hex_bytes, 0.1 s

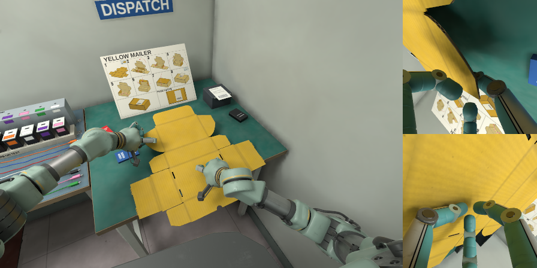R 18 598 435, -33 66 68, -29 -75 59, 11, tips 0 -12 146, 12 7 147, -12 7 147. L -216 571 563, 42 62 67, -50 77 -40, 10, tips 0 0 147, 17 -9 108, -17 -9 108. Base. Head -18 44. Camera 1431, 0 69 72, 100 0 0

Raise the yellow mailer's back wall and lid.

8027D1828800800800EAC8008008008008008008008008008037FF7FC800800800EDE800800800800800800800800800800800800800800
